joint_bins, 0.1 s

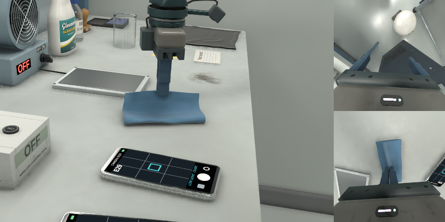R joints -16 63 81 65 -71 17, 372 -673 55, -1 0 -100, 42 91 0, 3. L joints 42 0 53 0 -96 0, 724 240 96, 0 0 -100, 0 100 0, 110. Torso joints 929. Camera 771 -126 314, -55 -73 -41, -81 58 7

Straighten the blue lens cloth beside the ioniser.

128 128 128 128 128 128 0 128 128 128 128 128 128 255 128
